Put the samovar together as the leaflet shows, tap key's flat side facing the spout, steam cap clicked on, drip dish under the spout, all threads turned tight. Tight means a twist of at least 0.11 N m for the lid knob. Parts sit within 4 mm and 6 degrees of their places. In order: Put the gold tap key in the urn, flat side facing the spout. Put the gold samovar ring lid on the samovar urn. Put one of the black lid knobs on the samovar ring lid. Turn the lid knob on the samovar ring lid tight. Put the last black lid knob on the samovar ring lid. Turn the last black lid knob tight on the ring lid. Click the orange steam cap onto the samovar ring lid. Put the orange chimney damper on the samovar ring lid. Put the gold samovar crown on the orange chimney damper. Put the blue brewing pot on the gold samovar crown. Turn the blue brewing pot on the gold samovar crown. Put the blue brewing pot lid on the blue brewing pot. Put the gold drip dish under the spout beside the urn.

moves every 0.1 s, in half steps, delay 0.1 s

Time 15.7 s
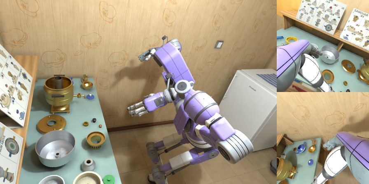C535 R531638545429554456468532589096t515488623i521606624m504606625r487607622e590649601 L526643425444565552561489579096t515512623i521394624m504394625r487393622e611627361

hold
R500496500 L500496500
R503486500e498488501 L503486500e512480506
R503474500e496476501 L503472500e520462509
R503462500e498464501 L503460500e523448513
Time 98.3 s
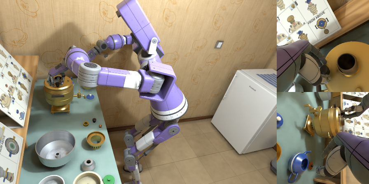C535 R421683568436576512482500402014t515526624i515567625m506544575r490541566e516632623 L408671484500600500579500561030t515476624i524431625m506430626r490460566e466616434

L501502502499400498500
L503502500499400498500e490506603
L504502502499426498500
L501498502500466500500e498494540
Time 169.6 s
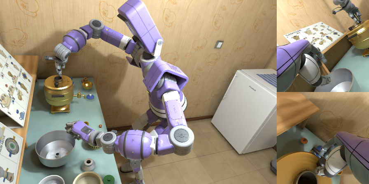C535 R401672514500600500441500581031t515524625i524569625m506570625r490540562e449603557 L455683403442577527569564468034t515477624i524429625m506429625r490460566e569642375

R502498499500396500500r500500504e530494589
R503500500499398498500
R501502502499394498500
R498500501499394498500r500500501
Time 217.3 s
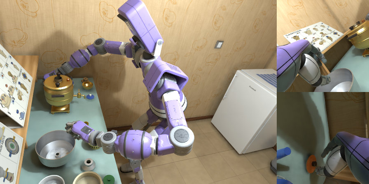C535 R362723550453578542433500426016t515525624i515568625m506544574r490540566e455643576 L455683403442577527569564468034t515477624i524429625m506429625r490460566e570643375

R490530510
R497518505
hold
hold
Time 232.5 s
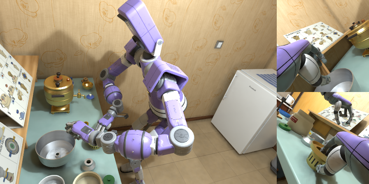C535 R482724439474582449463443427017t515530624i524563625m506562625r490540566e474685550 L455683403442577527569564468034t515477624i524429625m506429625r490460566e570643375

Rt500504500i500495500m500495500
Rt500504500i500495500m500495500
Rt500504500i500495500m500495500
Rt499505500i500498500m500495500
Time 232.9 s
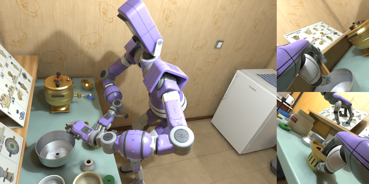C535 R482724439474582449463443427007t516535625i524557626m506556626r490540566e474685550 L455683403442577527569564468034t515477624i524429625m506429625r490460566e570643375

Rt500504499i499498499m500498499
Rt501510496i498495498m500496497r500500498
Rt502516494i498492497m499493496r500500497
Rt501514495i499493498
Rt500510497i500495498m499494497r500500497
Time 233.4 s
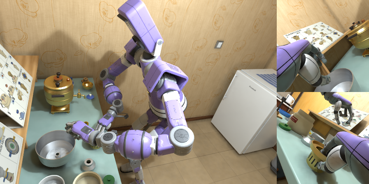C535 R482724439474582449463443427002t516538624i523555625m506555625r490540564e474685550 L455683403442577527569564468034t515477624i524429625m506429625r490460566e570643375

Rr500500497
hold
Ri499496499r500500497
hold
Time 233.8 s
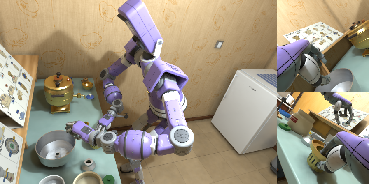C535 R482724439474582449463443427002t516538624i524555625m506555625r490540560e474685550 L455683403442577527569564468034t515477624i524429625m506429625r490460566e570643375

R500496500
R500474500r500501497
R498450501499502498500e482484499
R495432504e474476500
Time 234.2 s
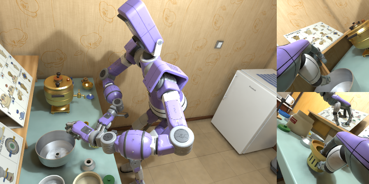C535 R482721439474582449463443427002t515538624i523555625m506555625r490541558e473685550 L455683403442577527569564468034t515477624i524429625m506429625r490460566e570643375

R486426508t501511496m500494497r500501499e470470504
R462426520502500499500t501513496i499495498m500493497r500502499e461458521
R439430533t501514495i499494498m500492496e456444541
R422434544503502500500t501515495e456432553
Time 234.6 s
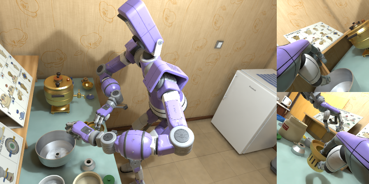C535 R475705443474583450461444427002t515538624i523555625m507555625r490543556e465676554 L455683403442577527569564468034t515477624i524429625m506429625r490460566e570643375

R418434548e461426560
R419432549502504499500e469424563
R425432550502504499500e477424561
R424430553502506499500e486422560
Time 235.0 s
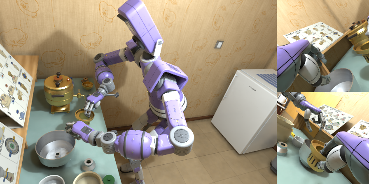C535 R458691453474583451459445427002t515538624i524555625m507555625r490543555e458660567 L455682403442577527569564468034t515477624i524429625m506429625r490460566e570643375

R427430556502508499500e493422562
R429426559502510499500
R434428558502510499500
R433428561503510498500
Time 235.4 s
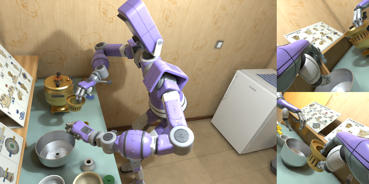C535 R444676465471584454454446429002t516538624i524555625m507555625r490543555e458644580 L455683403442577527569564468034t515477624i524429625m506429625r490460566e570643375

R436432564503508498500
R438434567503508500500
R438436570503508500500e536442555
R436440574503510498500e540442553
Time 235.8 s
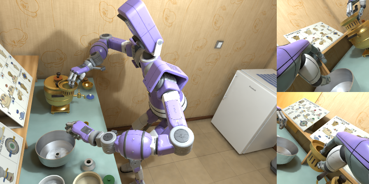C535 R430662479470586458450448431002t515538624i524555625m507555625r490543555e464631592 L455683403442577527569564468034t515477624i524429625m506429625r490460566e570643375

R437448578503510498500
R435460582503510498500
R435472585503510498500
R440492579503510498500
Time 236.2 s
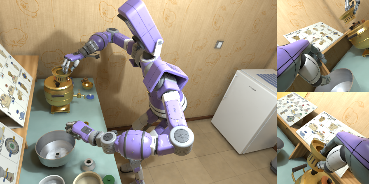C535 R417653496469587462444451434002t516538624i524555625m507555625r490543555e473625601 L455683403442577527569564468034t515477624i524429625m506429625r490460566e570643375

R451512564502510499500
R470528539
R490534516
R500522503
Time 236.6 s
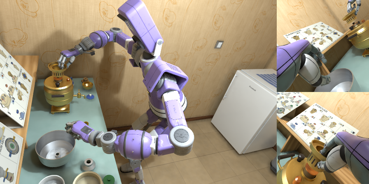C535 R410658506468587464441452436002t516538624i524555625m507555625r490543555e477626604 L455683403442577527569564468034t515477624i524429625m506429625r490460566e570643375

hold
R502500499
hold
hold
